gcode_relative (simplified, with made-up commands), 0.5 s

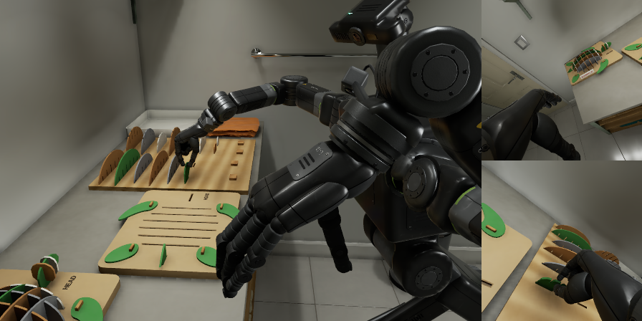R 518 -394 874, 8 -1 -100, 96 -26 8, 1, tips 15 35 125, 16 58 126, 7 43 74, -10 40 66, -22 39 60. L 377 471 1109, 0 0 -100, -100 0 0, 96, tips 15 12 123, 21 -106 124, 4 -106 125, -13 -107 122, -28 -104 102. Base. Camera 454 799 1362, -9 -92 -38, -100 10 -1

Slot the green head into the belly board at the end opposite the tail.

T1 G91 G1 X0.4 Y0.0 Z-7.5 A0.0 B0.0 C0.0 S0.0
T1 M100 (thumb) 0.9 5.7 -1.7
T1 M100 (index) 1.0 -7.4 -2.4
T1 M100 (middle) 0.1 0.0 -1.6
T1 M100 (ring) 0.0 0.0 -2.0
T1 M100 (little) 0.7 1.0 -2.1
